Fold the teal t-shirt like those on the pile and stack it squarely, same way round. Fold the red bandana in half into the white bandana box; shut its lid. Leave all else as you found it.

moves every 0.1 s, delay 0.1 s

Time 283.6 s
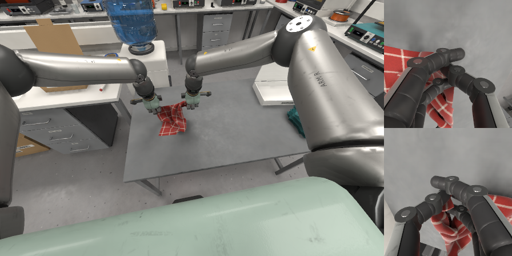C555 R498637385494594533516534407000t500494643i523488641m500511649r477500644e559533329 L447637377494594533484466593000t500498642i523512640m500485648r477507641e410533301 E490555

R498513513 L499513514
R498513513e491518502 L498513514
R498512514e492521502 L498511514
R499511513e490520502 L498511513
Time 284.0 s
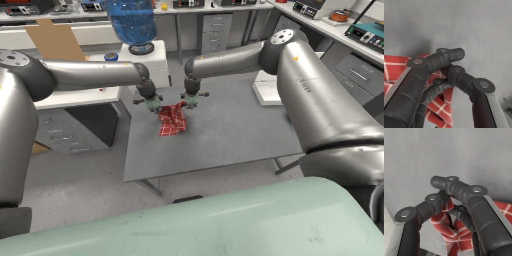C555 R497643392494594533516534407000t500494643i523488641m500511649r477500644e556540330 L446643383494594533484466593000t500498642i523512640m500485648r477507641e414539304 E490555

R498509512 L498509512
R498508512 L498509512
R498508512 L498508512
R498507511 L498507511
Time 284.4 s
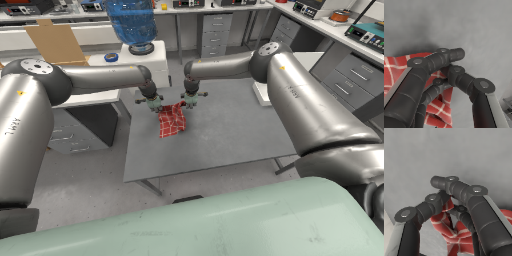C555 R496648398494594533516534407000t500494643i523488641m500511649r477500644e551545330 L445648389494594533484466593000t500498642i523512640m500485648r477507641e419544306 E490555

R498506510 L498506510
R498505510 L498506509
R499504508 L498504508
R500501504501500500500 L500502504501500500500
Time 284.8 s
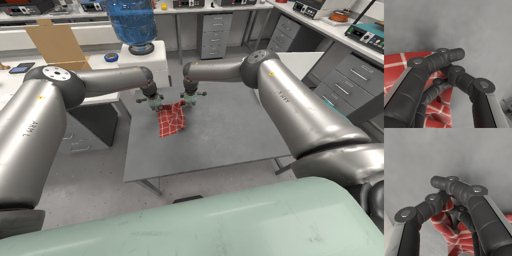C555 R495651402494594533515534407000t500494643i523488641m500511649r477500644e546549330 L444651394494594533484466593000t500498642i523512640m500485648r477507641e423548307 E490555

hold
hold
hold
hold
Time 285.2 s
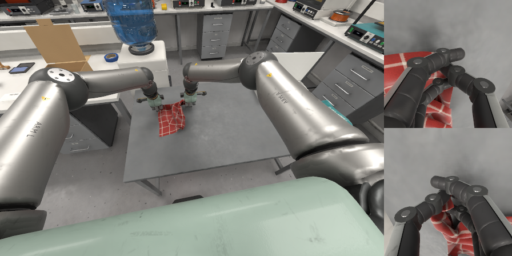C555 R495651403494594534516534407000t500494643i523488641m500511649r477500644e546549330 L444651394494594534484466592000t500498642i523512640m500485648r477507641e423548307 E490555

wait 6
R502499499t500518489i500502500m500481491r500493496
R503499499t500504497i500516505m500495496r500507501
R503498499t500481502i500533507m500513498r500524503
R503498498t500468502i500544505m500520498r500529502
